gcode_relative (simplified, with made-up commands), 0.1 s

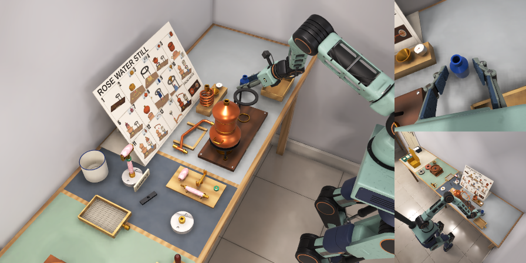R 635 -301 32, 72 -10 -69, -14 -99 0, 64. Base. Camera 178 962 1167, 33 -59 -74, -88 -48 -1

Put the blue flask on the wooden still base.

G91 G1 X0.0 Y0.0 Z0.0 A-0.2 B-0.1 C0.0 S30.0
